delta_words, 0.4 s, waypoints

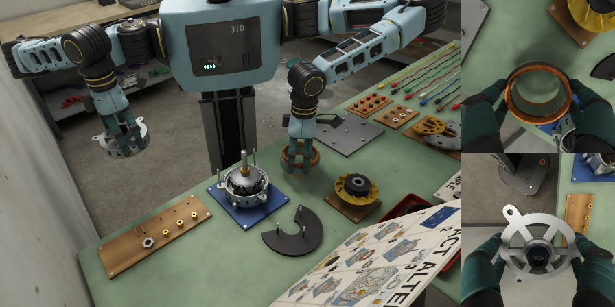R -295 411 573, 0 100 0, 59 0 -81, 101, tips 19 -58 132, 19 59 132, -19 59 132, -19 -59 132. L 141 540 608, 0 100 0, -24 0 -97, 92, tips 19 54 132, 19 -54 132, -19 -54 132, -19 55 132. Base. Camera 611, -6 65 76, 100 9 0

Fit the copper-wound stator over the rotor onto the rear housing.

R up 1 away 1 tipaway 0 close 15t499529502i502452499m502453499r502544499 L left 1 up 124 away 1 tipaway 0 close 14t499467499i500553492m500552493r500447493 B500500500
